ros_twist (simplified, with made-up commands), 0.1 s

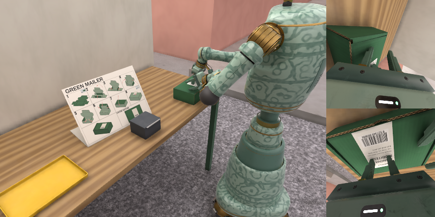R 499 -22 90, 29 1 -96, -2 100 0, 35. L 478 78 107, 88 1 -48, 48 2 88, 40. Base. Camera -226 1222 764, 53 -66 -53, -79 -62 -2

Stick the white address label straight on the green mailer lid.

right_twist: {linear: {x: 0.037, y: 0.004, z: 0.000}, angular: {x: 0.00, y: 0.00, z: 0.00}}
right_gripper: {position: 0.035}
left_twist: {linear: {x: 0.000, y: 0.000, z: 0.000}, angular: {x: 0.00, y: 0.00, z: 0.00}}
left_gripper: {position: 0.041}
cmd_vel: {linear: {x: 0.000, y: 0.000}, angular: {z: 0.00}}
